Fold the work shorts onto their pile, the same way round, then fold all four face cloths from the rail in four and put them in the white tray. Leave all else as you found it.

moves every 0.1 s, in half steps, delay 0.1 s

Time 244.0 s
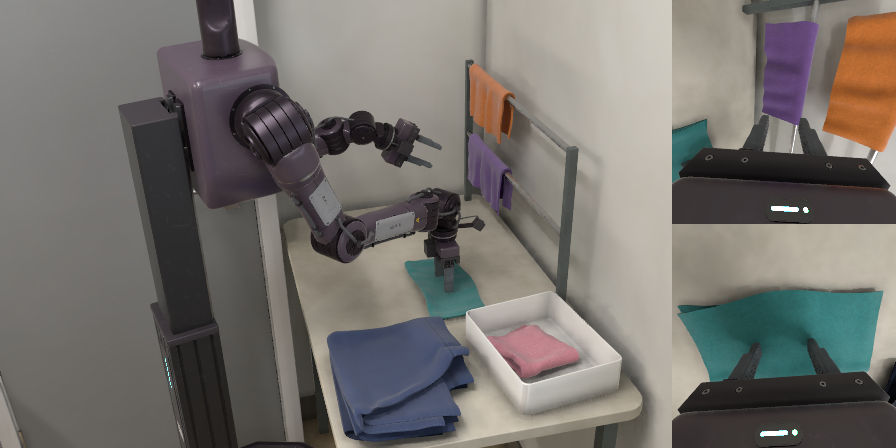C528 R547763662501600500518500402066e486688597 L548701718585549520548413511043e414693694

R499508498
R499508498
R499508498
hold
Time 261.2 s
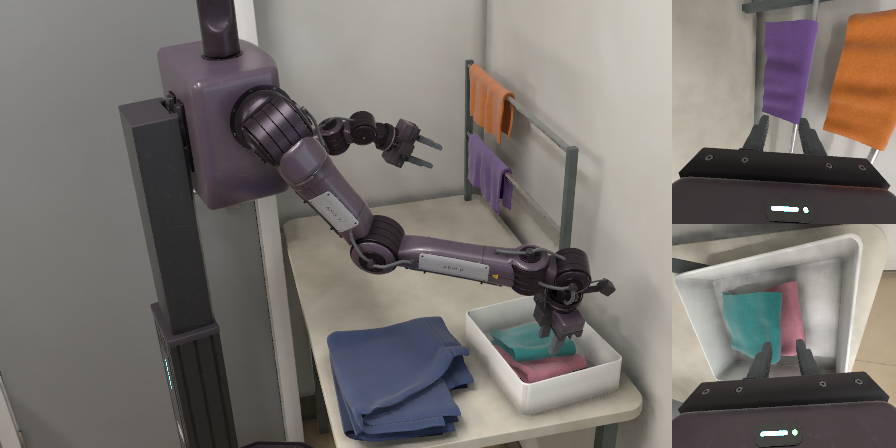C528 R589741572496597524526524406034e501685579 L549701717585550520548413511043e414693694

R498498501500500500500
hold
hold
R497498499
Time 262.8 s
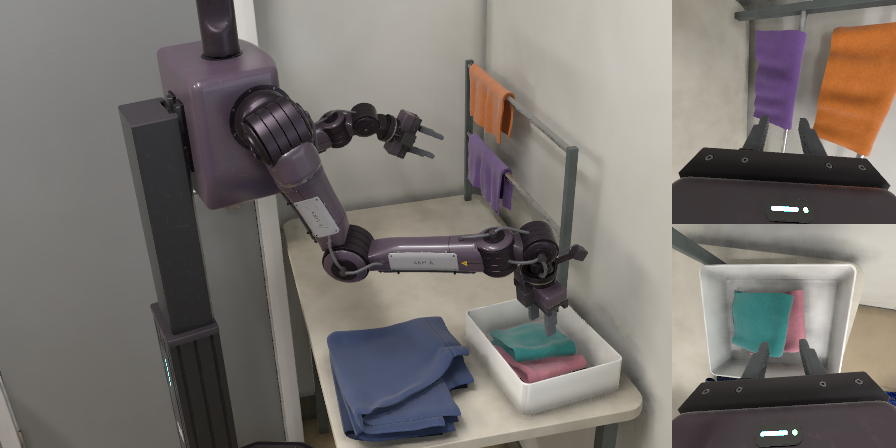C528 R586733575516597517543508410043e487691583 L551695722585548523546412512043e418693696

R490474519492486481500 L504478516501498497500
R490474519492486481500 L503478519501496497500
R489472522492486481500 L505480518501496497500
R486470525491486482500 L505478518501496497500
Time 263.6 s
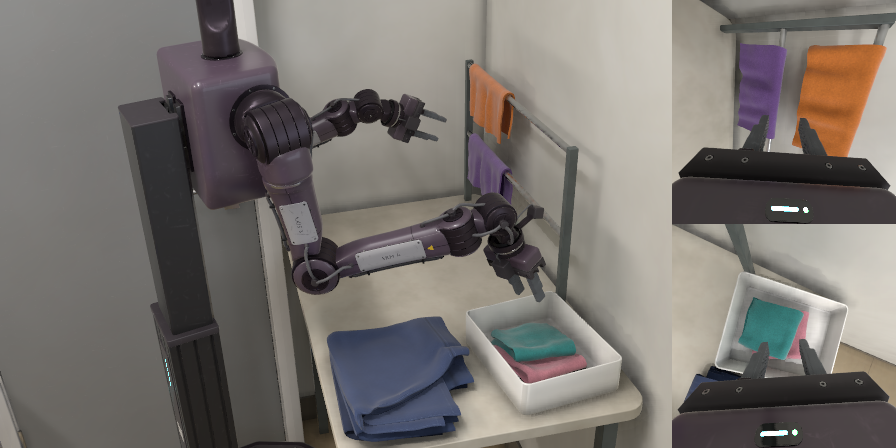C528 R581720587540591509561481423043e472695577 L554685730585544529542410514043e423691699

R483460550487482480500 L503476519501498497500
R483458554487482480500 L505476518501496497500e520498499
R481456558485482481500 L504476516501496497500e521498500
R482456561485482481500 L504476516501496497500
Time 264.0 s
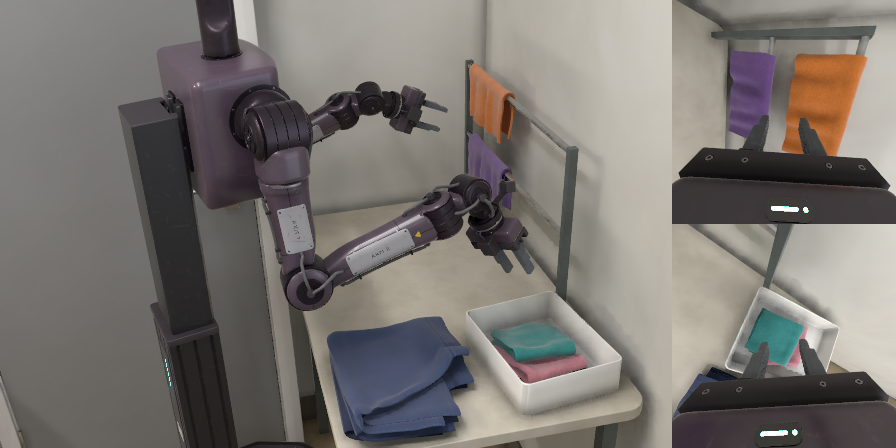C528 R577711599552585505566463435043e471694560 L555680734585542531540409514043e426691699

R483456566485480481500 L505478518501496497500
R482452568485480481500 L505478518501496497500
R482454568485480481500 L504480516501496497500
R484454567486480478500 L503480514
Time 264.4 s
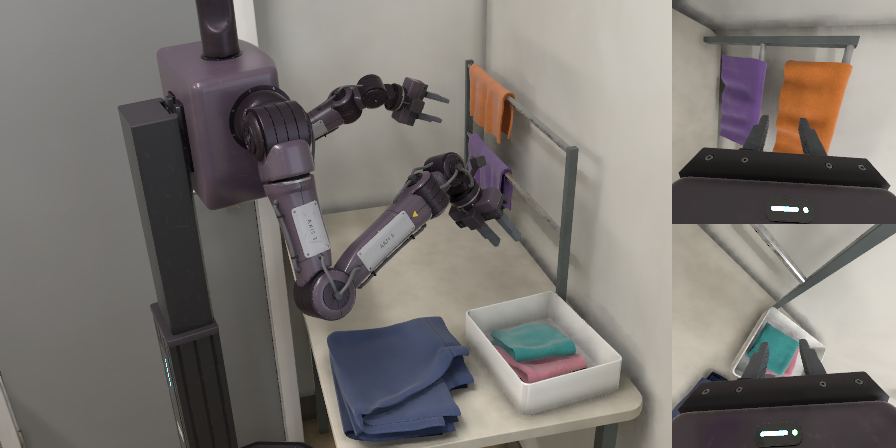C528 R574701614564577504568446451043e486686544 L557676738585540534537408515043e429690701

R484454567484480479500 L502482512501498497500
R485454567484480479500 L502482512501498497500
R487456566487482480500 L502484512501498497500
R488458563489482483500 L501484511
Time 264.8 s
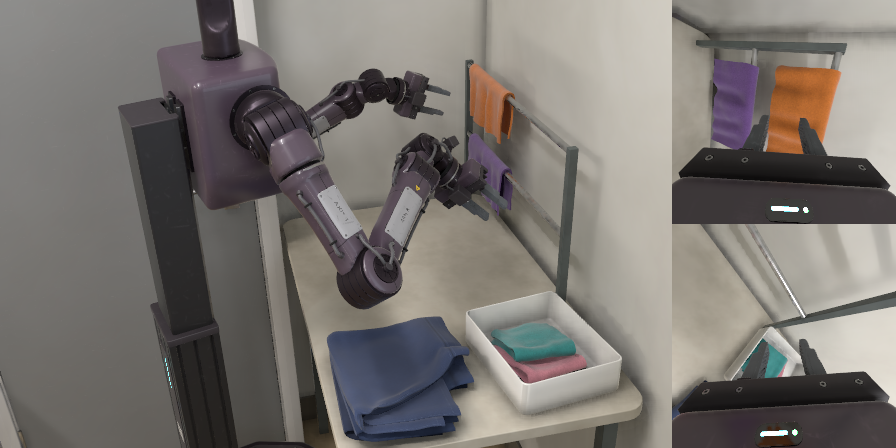C528 R570692628575566505564430468043e507673541 L558672741585538536536408515043e431689702

R489456565491482487500 L500486509499498498500
R489456565492482489500 L500488509
R491466548495488491500 L499490507502498499500
R495484521
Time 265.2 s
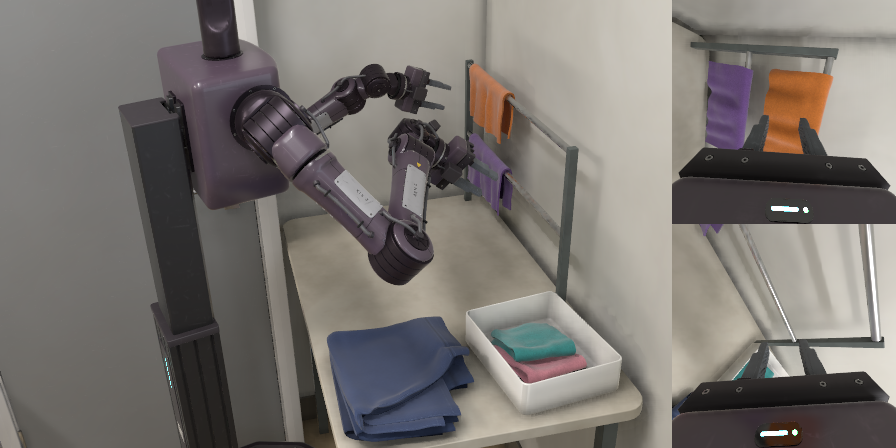C528 R568683642581558511559422481043e516668548 L559670744585538536534407515043e433688703

R497496504
hold
hold
hold
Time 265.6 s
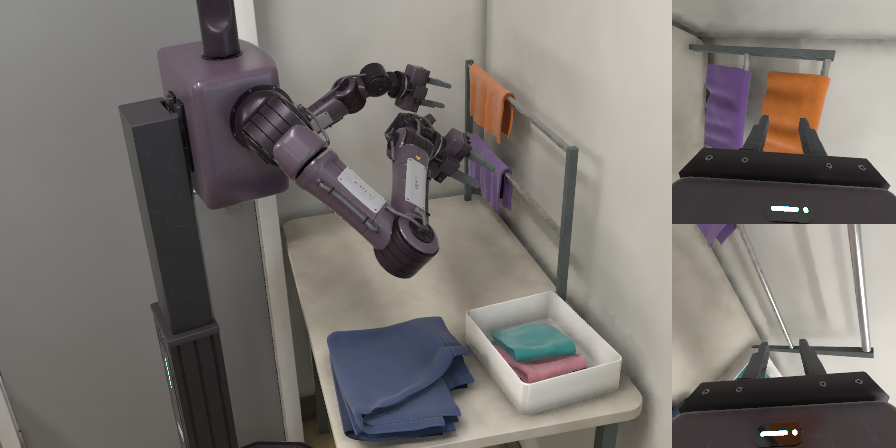C528 R568682643581558511559421481043e516668549 L558669744585537537534407515043e433688703

hold
R501500497 L497500499
hold
R499500498
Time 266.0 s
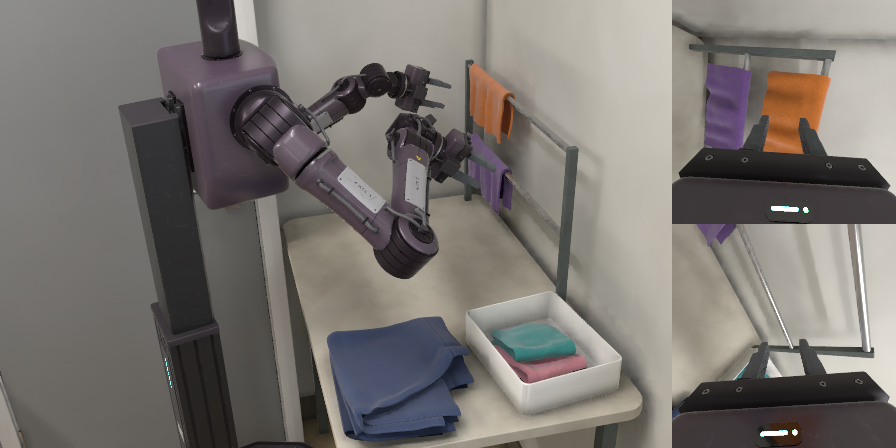C528 R569682643581558511559421481043e516668549 L558670744585537537534407515043e432688703

L497498499
hold
Le508500494
Le513504477
Le518506466
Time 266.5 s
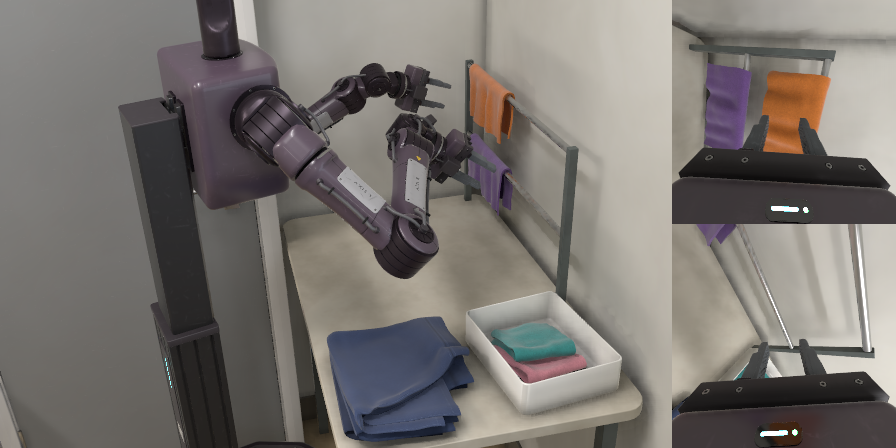C528 R569682643581558511559421481043e516668549 L558670744585537537534407515043e433689701

Le519506467
hold
hold
hold
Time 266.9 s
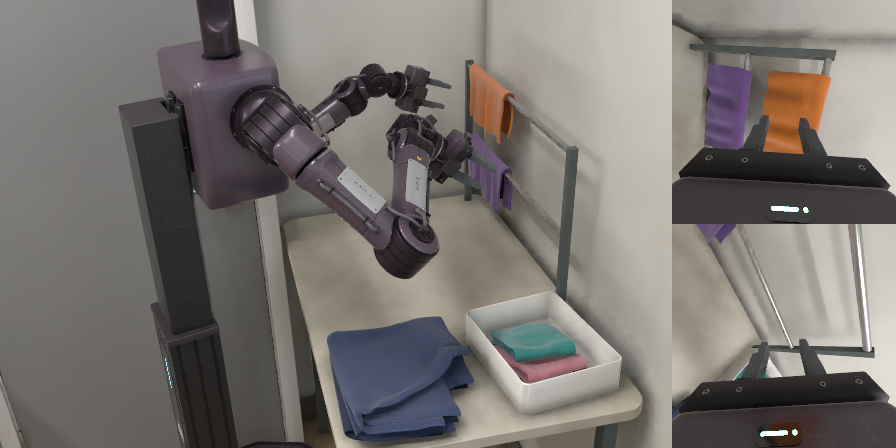C528 R569682643581558511559421481043e516668549 L558670744585538537534407515043e435690696

R493486517498494496500 L500494504
R491474534496490493500 L505492506499500498500
R492468545495490491500 L507490510
R493466551493488490500 L508490511501500497500
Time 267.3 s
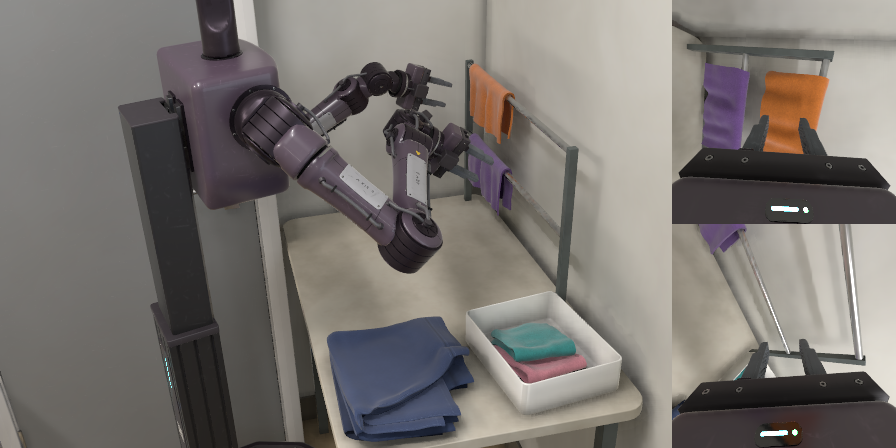C528 R568678649583554515556418487043e519666553 L560668745585537537534407515043e437689697

R494464557493486490500 L509488513
R494462562493484488500 L511486512502498499500
R496460565493484488500 L511484512
R497460567493482488500 L512484514501500497500
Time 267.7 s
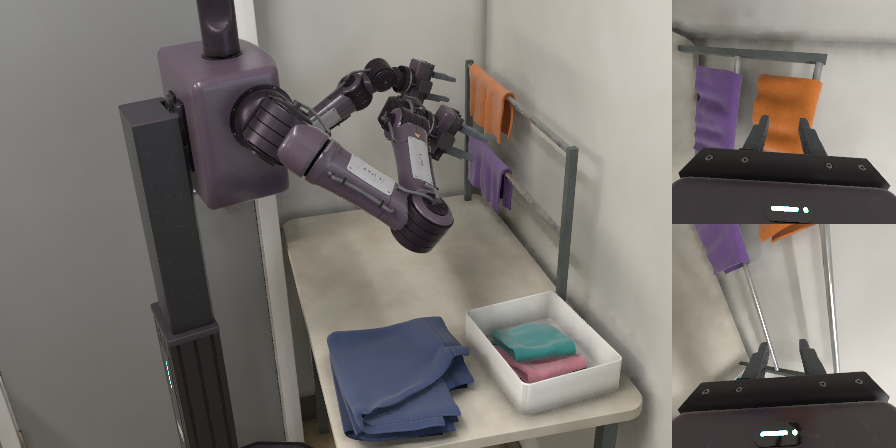C528 R567670663585548521550413497043e525662564 L563666748585536538533407514043e440687699

R499462571493482486500 L515484515
R501466572492482484500 L515484515501500497500
R504470572490480485500 L515484515501498497500
R505474570493482486500 L515484515501498497500
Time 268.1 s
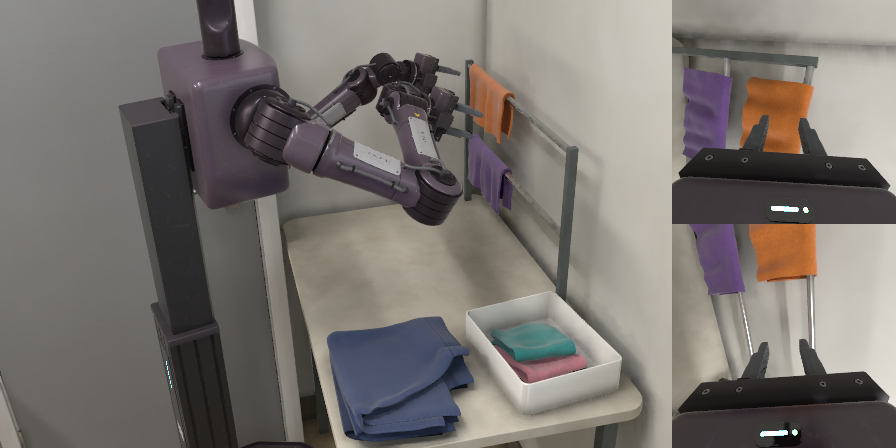C528 R568663680586540530539408510043e531653575 L567663752586534539531406514043e444685701

R510478567497486490500 L514484513
R517482566501490493500 L514482513501500497500
R524484562502494495500 L514484513e522486504
R531486558502496495500 L511486512501500497500e522488502
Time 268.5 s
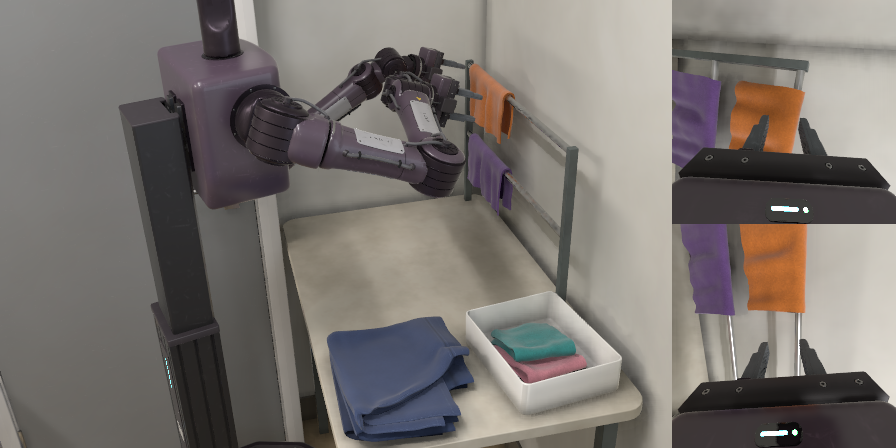C528 R572659695586535536532406514043e533645586 L570660756586532539529405514043e448682703

R532490553503496496500 L509488509
R531492547503496496500 L509486509502498499500
R529494539503496496500 L508488507502498499500
R525496530503496496500 L505490504
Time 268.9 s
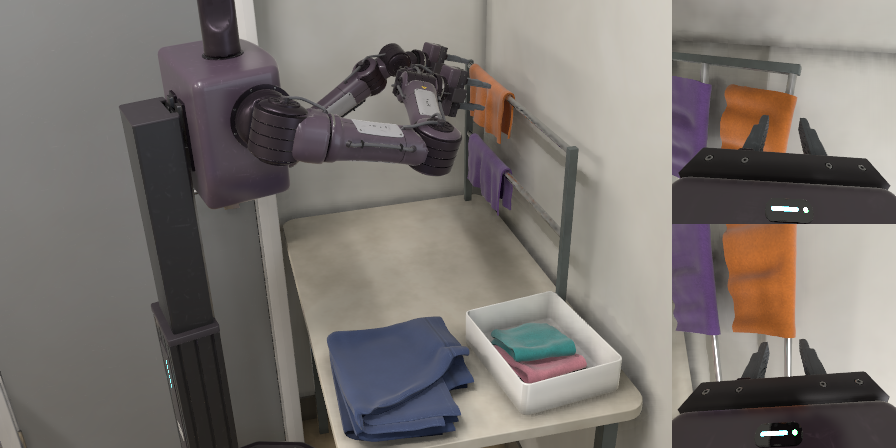C528 R579657707586532539529405514043e532640595 L573658759586531540528405514043e451680704

R515496515 L503494501
hold
hold
hold
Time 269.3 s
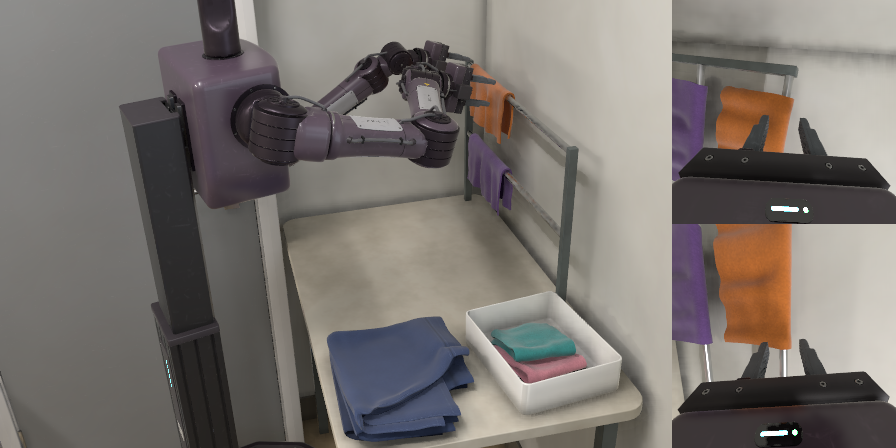C528 R581657709586531540528405513043e532638596 L573657759586531540528405513043e451680704

hold
hold
R500500496 L498498496
hold
L499498494
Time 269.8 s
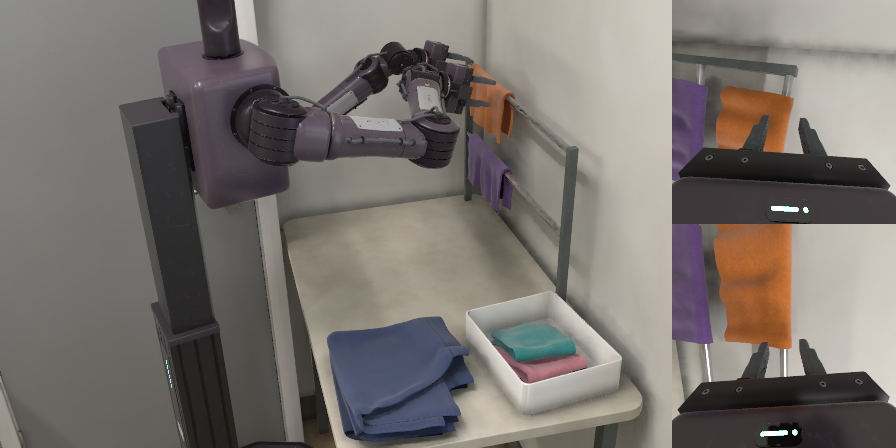C528 R581657709586531540528405513043e532639596 L573657759586531540528405513043e451680704

R497498495
hold
hold
R504500500 L502498499
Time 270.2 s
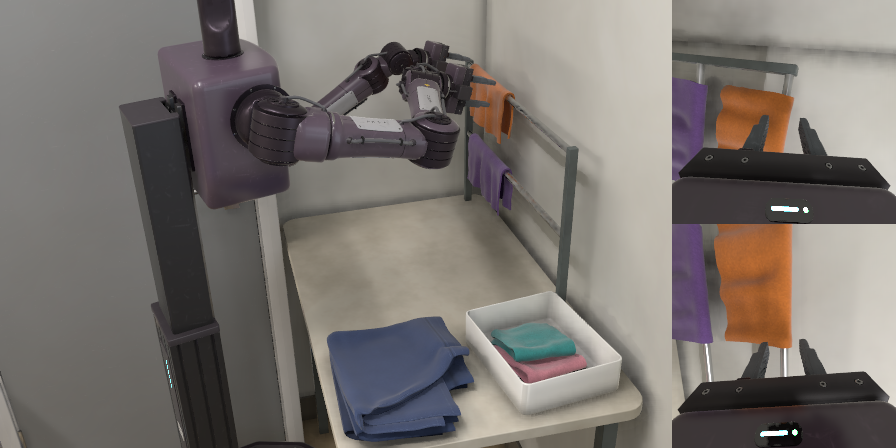C528 R581657709586531540528405513043e532639596 L573657759586531540528405513043e451680704

R509502504 L508500503
R512504505 L514502504
R514504506 L516504505
R517504507 L517506507
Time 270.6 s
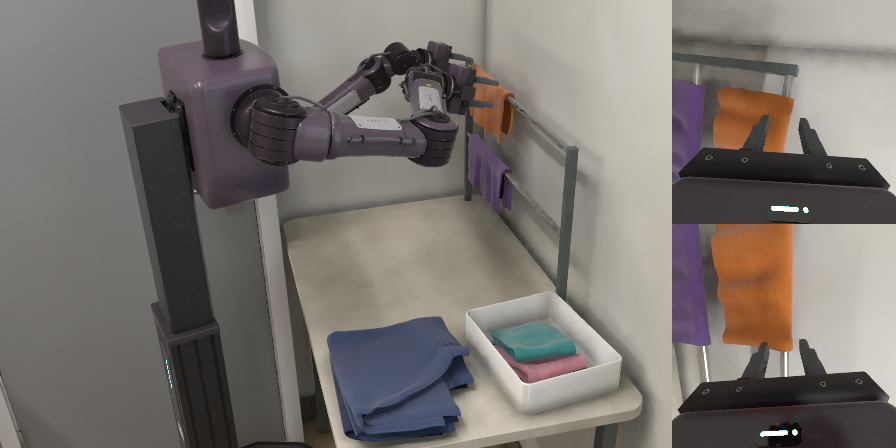C528 R584659711586531540528405513043e532638598 L576658760586531540528405514043e453678705

R518506509 L517506507
R520506508 L520504508
R518506509 L520506508
R517504507 L517504507
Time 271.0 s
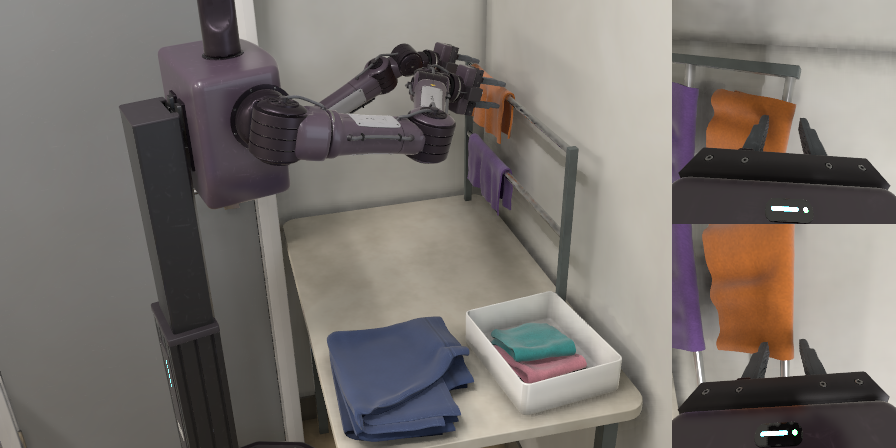C528 R589660713586531540528405513043e530638601 L581660763586531540528405513043e456676706

R516504505 L514504504
R512502505 L513502502
R508502503 L510502502
R506500499 L504500500
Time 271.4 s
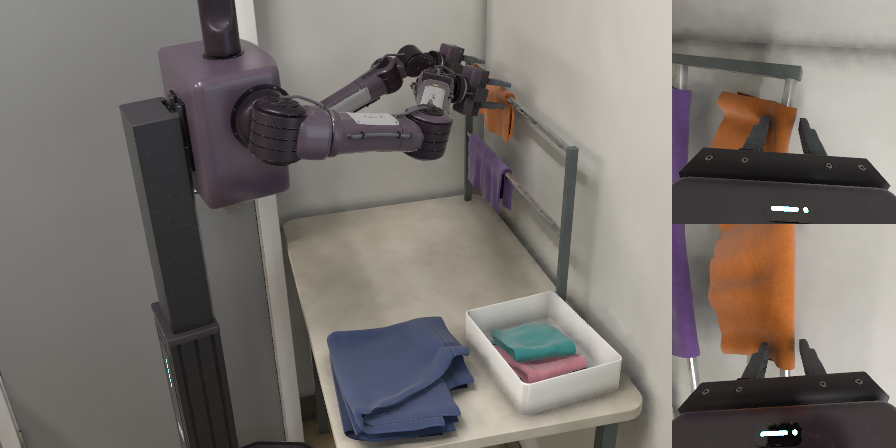C528 R592662715586531540528405513043e529637604 L584661764586531540528405513043e458673707

hold
hold
hold
hold
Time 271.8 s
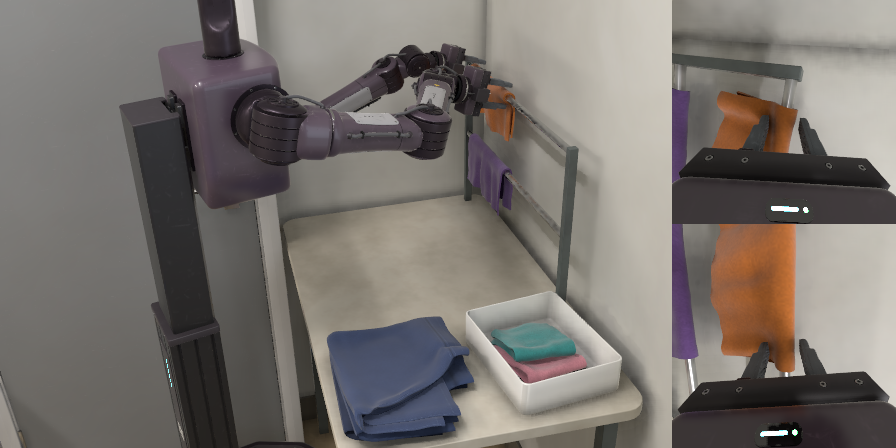C528 R593662715586531540528405513043e529637604 L585661765586531540528405513043e458673707

R498498496500500500497 L498498496500500500497
hold
hold
hold
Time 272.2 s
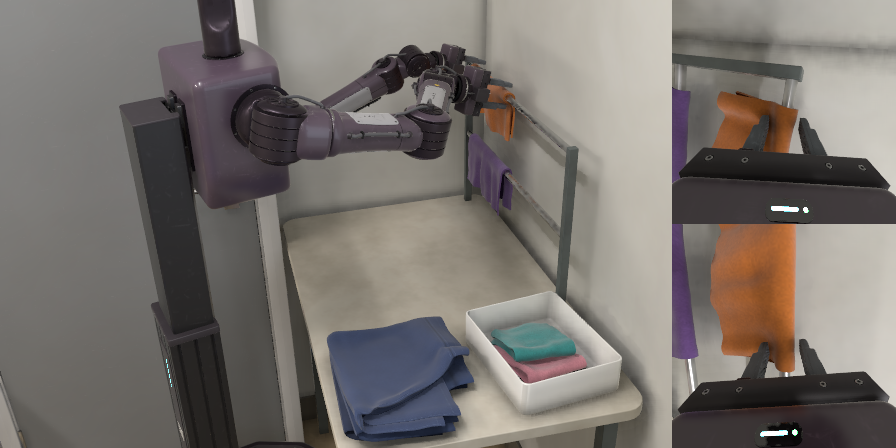C528 R593662715586531540528405513042e529637604 L585661765586531540528405514040e458673707

L498496496502500499497
R497498495500500500497
L498498496500500500497
R498498496500500500497
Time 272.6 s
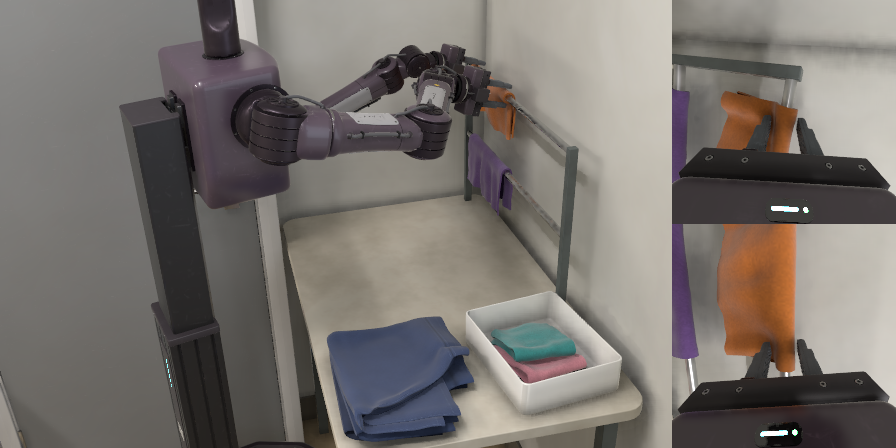C528 R593662715586531540528405514037e529637604 L585661765586531540528405513034e458673707

L498498496500500500497
R498498496500500500497
L498498496500500500497
R498498496502500499497
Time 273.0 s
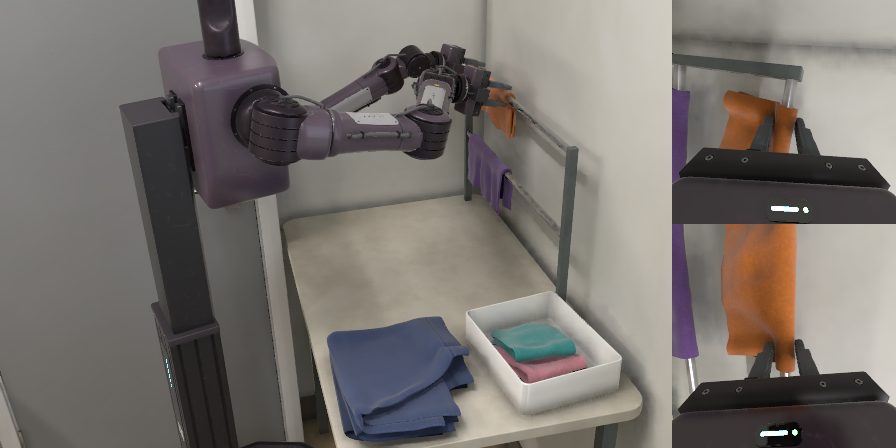C528 R593662715586531540528405514031e529637604 L585662765586531540528405513028e458673707

L498496496500500500497
R497498495500500500497
L498496496500500500497
R498500496500500500497
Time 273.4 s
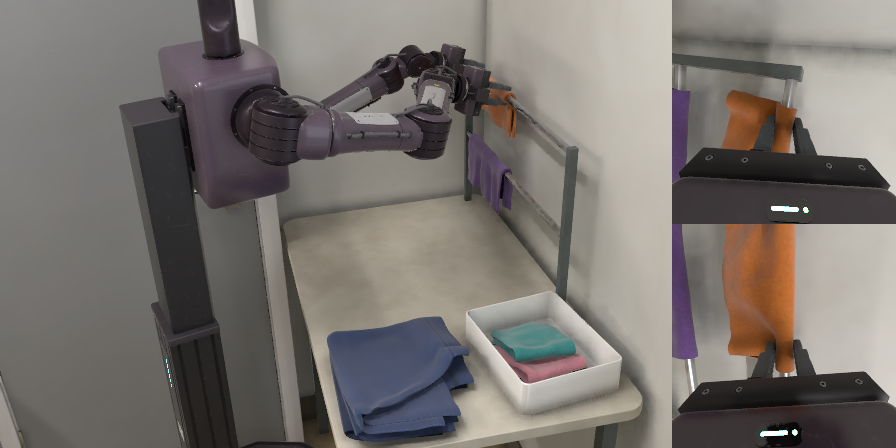C528 R593662715586531540528405513026e529637604 L585662765586531540528405513023e458673707

L498496496502500499497
R497500495500500500497
L498496496499500498500
hold
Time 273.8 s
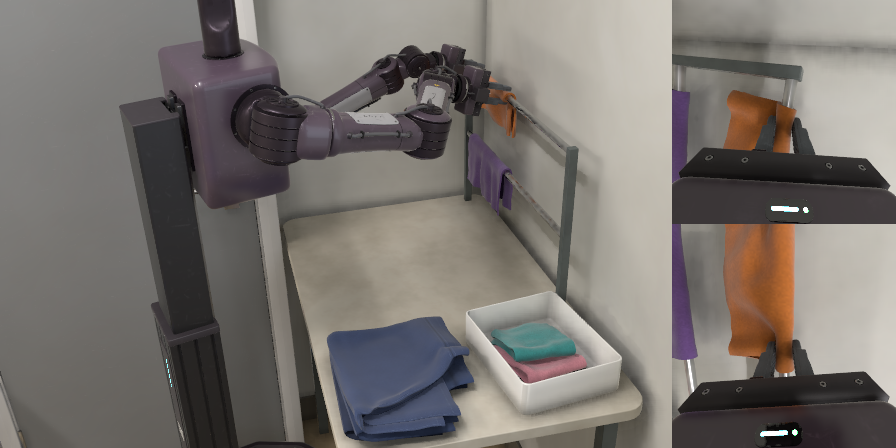C528 R593661715586530540527405513023e529637604 L585662765586531540528405513022e458673707

hold
hold
R497500495498500501500
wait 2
L498494496
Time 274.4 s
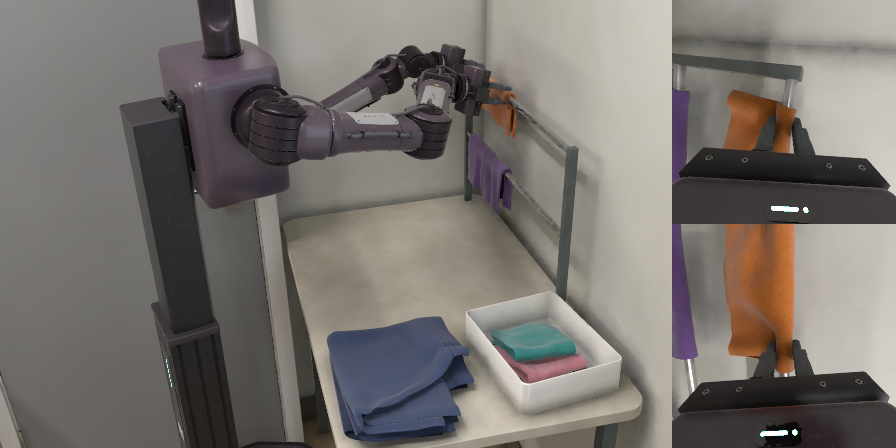C528 R593661715586530540528405513023e529637604 L585662765586531540528405513022e458673707

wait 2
R495500496 L495494496
R493500495 L493492495
R491498491 L492492493
R488498490 L489492492
R486496491 L486490491
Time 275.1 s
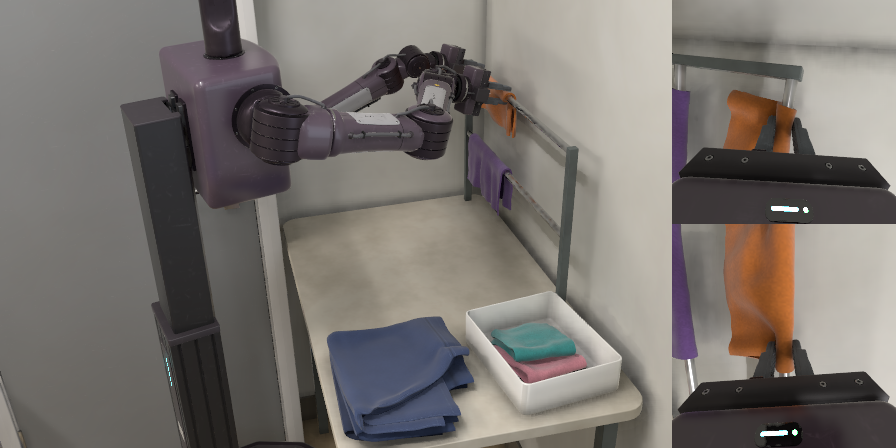C528 R593661715586530540528405513023e530637603 L585661765586531540528405513022e457674707

R486496491 L486490491
R484496490 L486490491
L488490490
R489498492500500500497 L491492491
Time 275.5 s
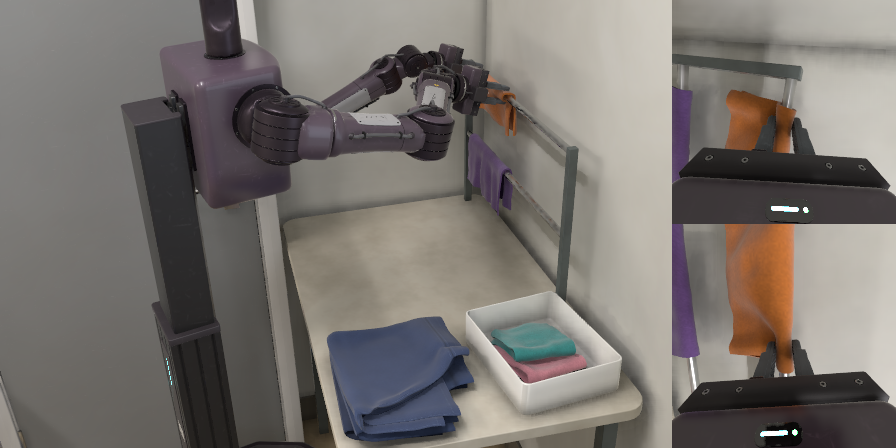C528 R591661714587530540528405513022e530637602 L583661764586531540528405513022e456675707

R492498493 L492492493
R495498494
R495498494 L495494494500500500497
R495498494498500501497 L495494494
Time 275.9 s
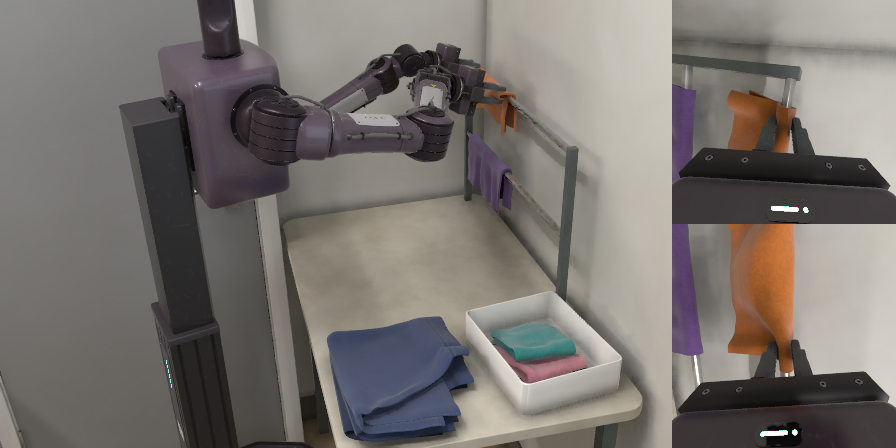C528 R589660714587530540527405513020e530638602 L581660763586531540528405513021e456675707

R494496492 L494494492e505500493
R494496492500500500497 L495494494
R495496494 L496496493499500498497
R495496494500500500497 L495498494
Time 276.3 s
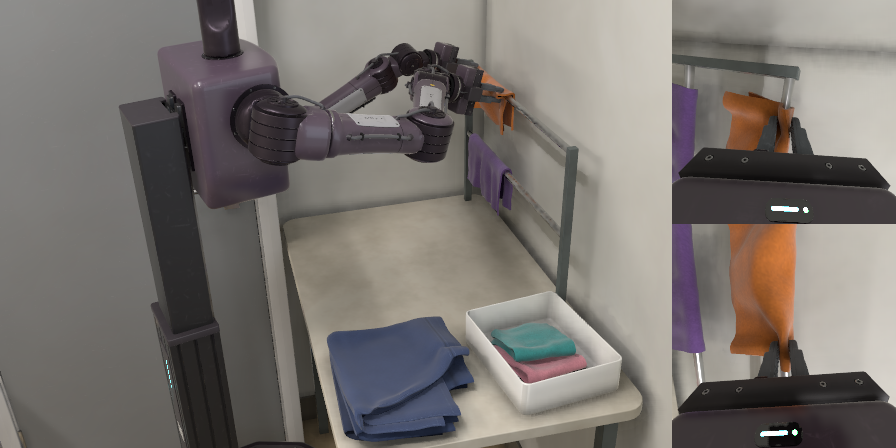C528 R588660713586531540528405514014e530638601 L580659763586531540528405513017e455676706

R495496494 L495500494500500500497
R495496494501500502497 L495500494
R495496494 L493498495500500500497
R492496493 L493498495
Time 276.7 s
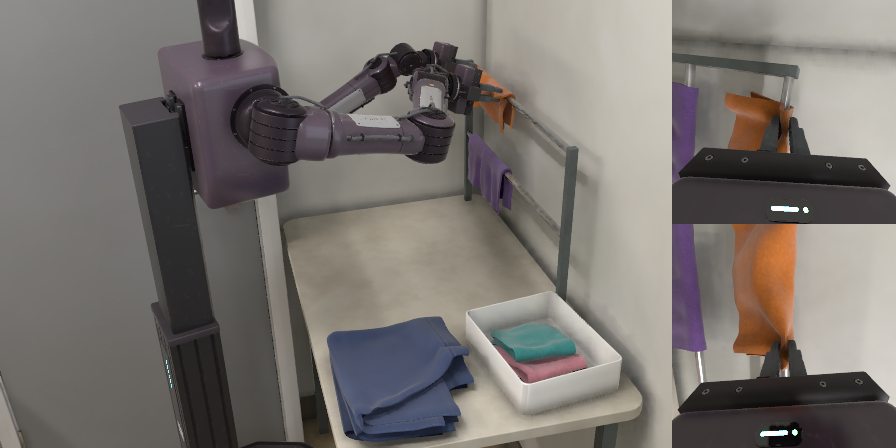C528 R587660713586531540528405513011e531638600 L579659762586531540528405514011e455677705

R492496493 L493496495500500500497
R493496495 L492496493
R495496494 L493498495502500499497
R495496496 L495498496
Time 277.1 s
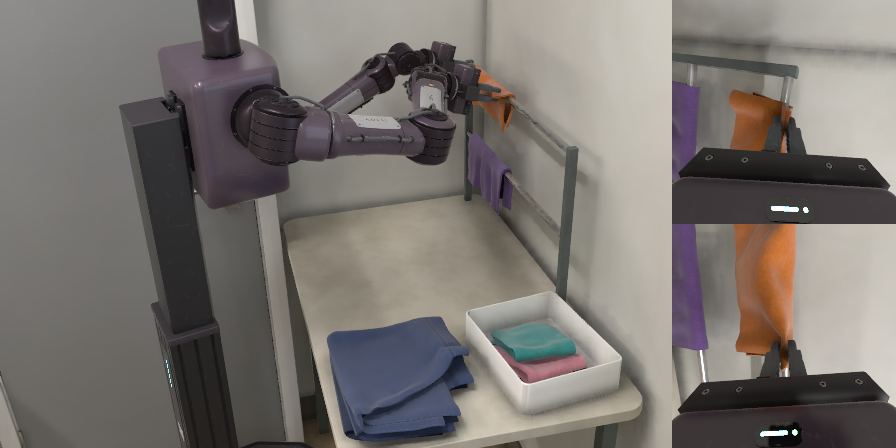C528 R586659712586531540528405513011e531638600 L578659761586531540528405514005e454678705

hold
hold
hold
L498498496500500500507
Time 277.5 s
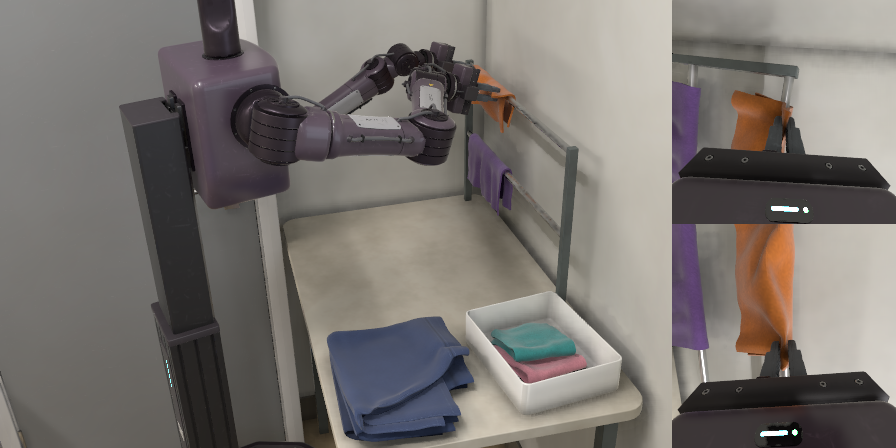C528 R586659712586531540528405513011e531638600 L578659761586530540528405513005e454678705

hold
hold
R497496495 L498498496
hold
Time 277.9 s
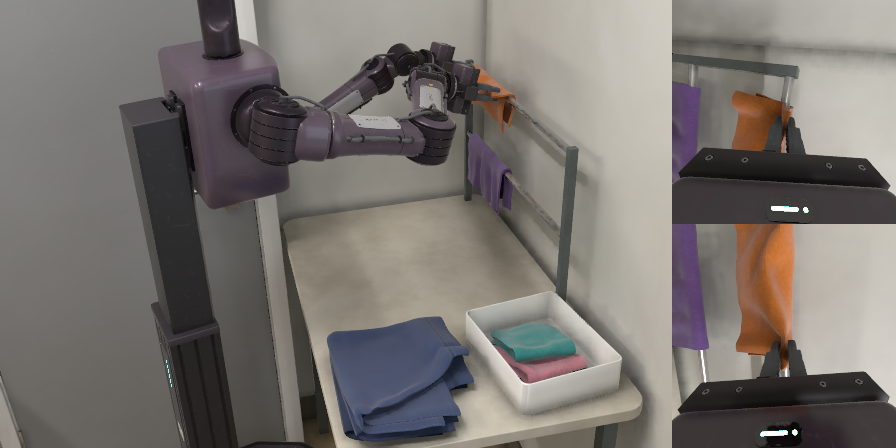C528 R586659712586531540528405513011e531638599 L578659761586531540528405513006e454678705

R498498496
hold
L498498496
hold
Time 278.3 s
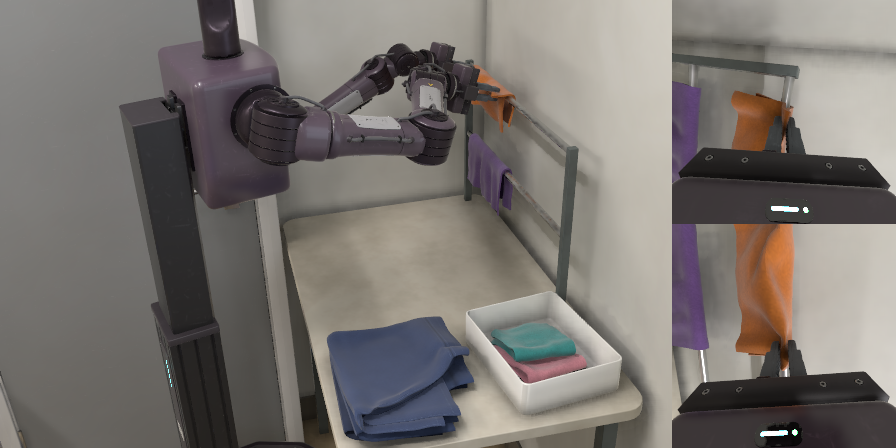C528 R586659712586531540528405513011e531638600 L578659761586531540528405513006e454678705

hold
R493496495 L493496495
R487492493 L488492495
R486492494 L486490494
R486492494 L486490494
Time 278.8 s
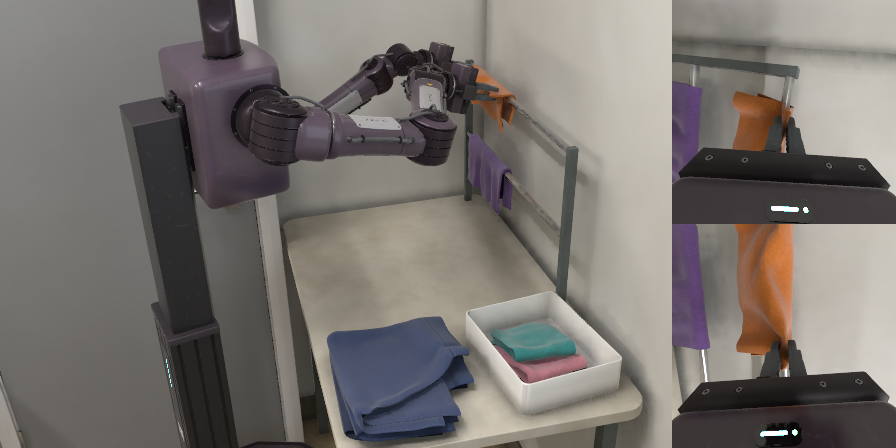C528 R584658712586531540528405513011e531639599 L576658761586531540528405513006e453679705

R485492492 L486494494
R485492492 L483494493
R485494492 L483492493
R485494492 L483492493
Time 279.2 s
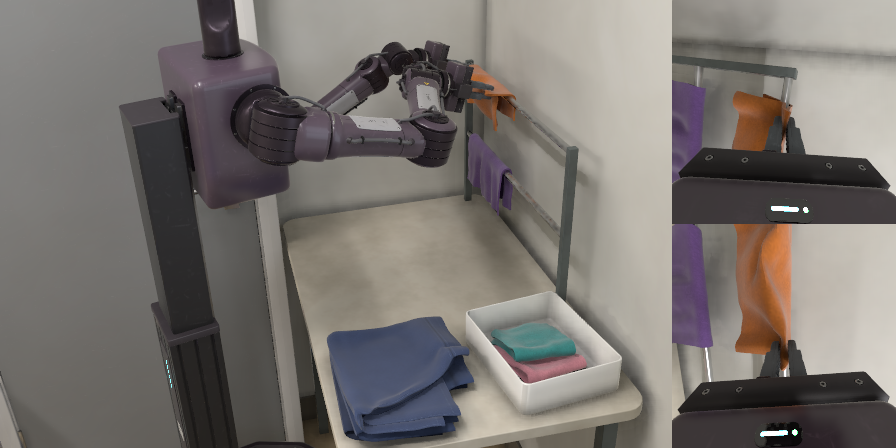C528 R581657711586531540528405513011e531639598 L573657760586531540528405513006e451680705

R484494490 L482494491
R482492491 L482494491
R480494492 L482492491
R480496492 L480494492
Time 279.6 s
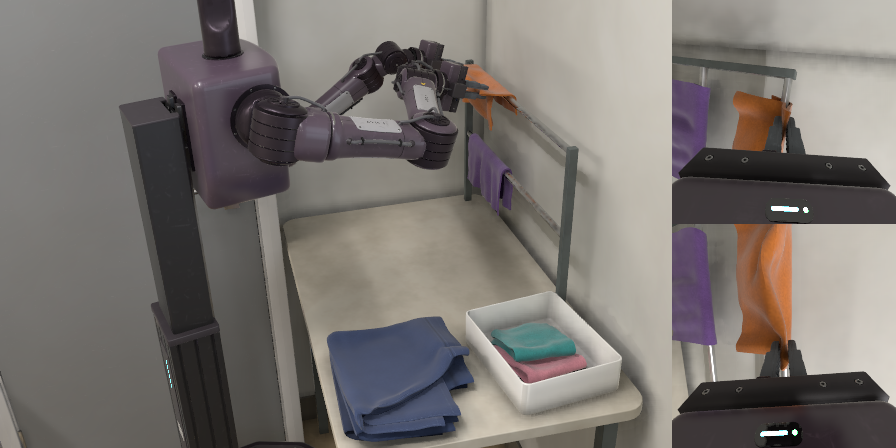C528 R577656710586531540528405513011e531640597 L569656759586531540528405513006e448682704

R479496491 L480496492
R479496491 L479496491
R479498491 L479498491499500503500
R478500489 L479498491
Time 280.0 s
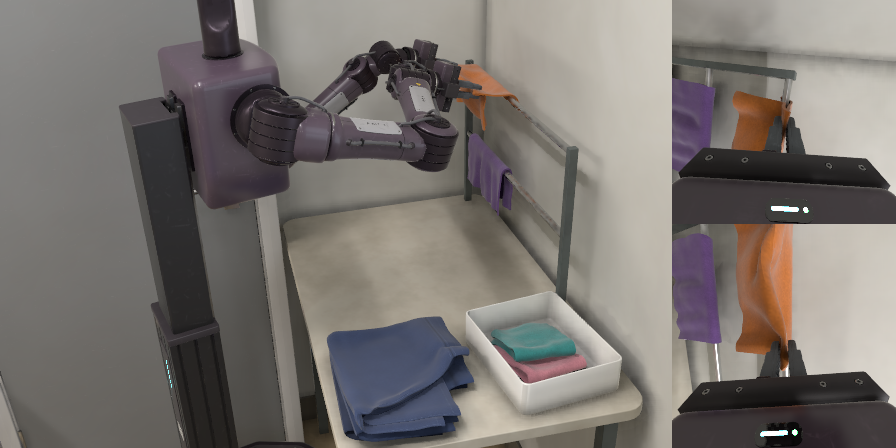C528 R573656709586531540528405513011e531641596 L565656758586531540528405513006e446683703

R477502490499500503500 L477500490499500503500
R476502488498500505500 L473502487498500505500e497506486
R473502487497500506500 L473502487498500505500e499506485
R474504484 L474506484497500506500e497506490
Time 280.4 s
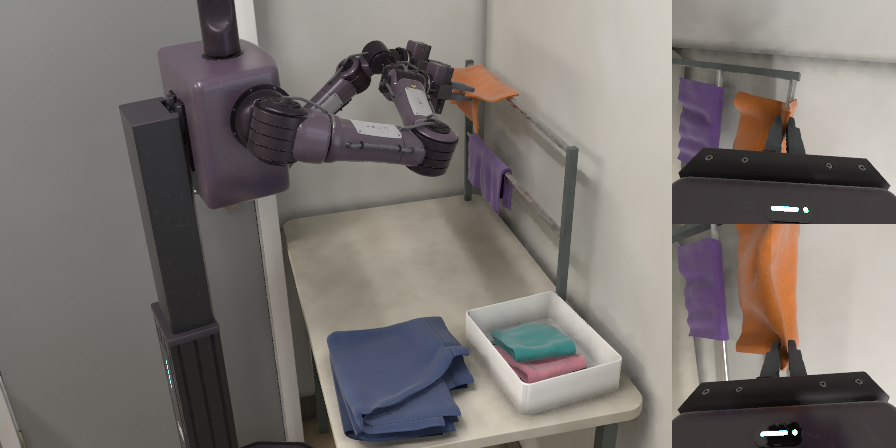C528 R568656707585534540531406514011e531644595 L560656756585534540531406514006e444685700

R476508484498500505500 L476508484497500506500
R478510484497500506500 L479508486497500504500
R484510486497500506500 L485510485498502505500
R489512483498502505500 L489512483497502506500
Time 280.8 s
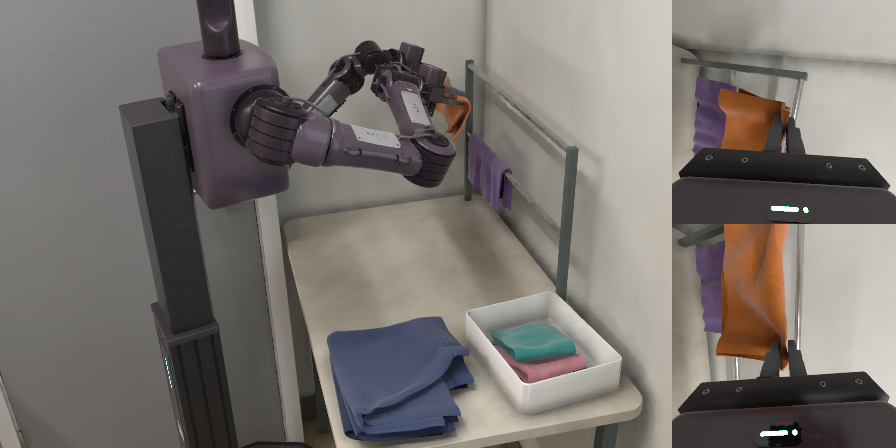C528 R563659704584539539535408517011e529649594 L555658754584538539534408516006e442687698

R496516480 L496514480
R500518475499502503500 L500518475499502503500
R504524469497502504500 L503524467500502504500
R505530461497502504500 L505528461500502504500
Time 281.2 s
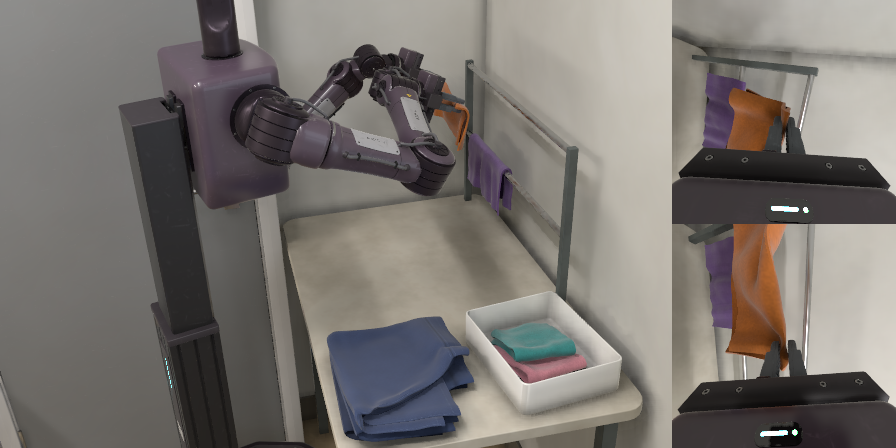C528 R563663700583542537538409517011e529652590 L555663749583541537538409517006e440688697

R505534454499502503500 L505534454499502503500
R506540447499504503497 L506540447497504504500
R508544442499504503500 L506544443
R510546441499502503500 L507546440499502503500
